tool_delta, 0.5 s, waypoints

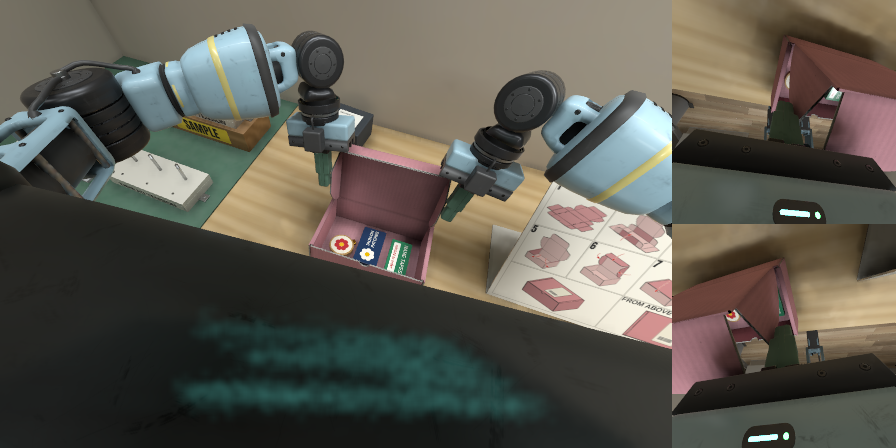R 207 428 290, -23 95 -22, 91 14 -38, 0. L -22 429 373, 4 95 -31, 95 -13 -29, 0. Base. Head 16 58. Camera 611, 0 85 53, 100 0 0

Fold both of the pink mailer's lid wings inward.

R493500506500496501501 L494501505499496500500 B500500500
